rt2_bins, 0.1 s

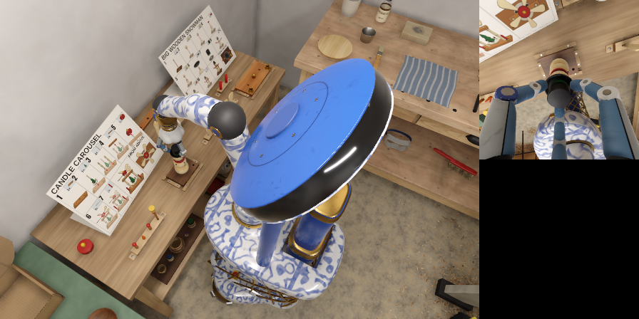R 423 -44 191, 0 0 -100, -75 -66 -1, 43, tips 0 -30 146, 25 14 146, -25 15 146. Base. Camera -130 453 1281, 25 -45 -86, -87 -48 0

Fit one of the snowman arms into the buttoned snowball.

0 128 128 130 128 128 128 174 128 128 128 128 128 128 128 128 128 128 128 128
